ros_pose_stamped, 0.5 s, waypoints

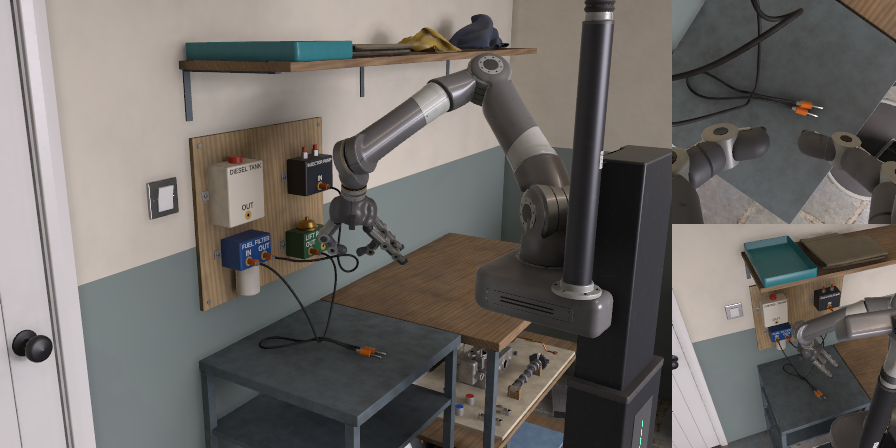R 517 124 1082, 26 -26 -93, -79 -61 -5, 22, tips 0 -24 158, 30 117 163, 0 21 160, -30 124 157. Camera -529 1396 1600, 63 -73 -26, -76 -65 -1
pose: {position: {x: 0.5170, y: 0.1243, z: 1.0822}, orientation: {x: 0.879, y: -0.439, z: 0.176, w: 0.060}}
gripper: {position: 0.0217}
thumb: {thumb_x: 0.0000, thumb_y: -0.0237, thumb_z: 0.1578}
index: {index_x: 0.0303, index_y: 0.1174, index_z: 0.1632}
middle: {middle_x: 0.0000, middle_y: 0.0213, middle_z: 0.1602}
ring: {ring_x: -0.0303, ring_y: 0.1243, ring_z: 0.1573}

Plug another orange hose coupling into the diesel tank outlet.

pose: {position: {x: 0.4722, y: 0.0961, z: 1.0130}, orientation: {x: 0.728, y: -0.663, z: 0.122, w: 0.120}}
gripper: {position: 0.0218}
thumb: {thumb_x: 0.0000, thumb_y: -0.0236, thumb_z: 0.1578}
index: {index_x: 0.0303, index_y: 0.1244, index_z: 0.1565}
middle: {middle_x: 0.0000, middle_y: 0.0211, middle_z: 0.1603}
ring: {ring_x: -0.0303, ring_y: 0.1244, ring_z: 0.1576}
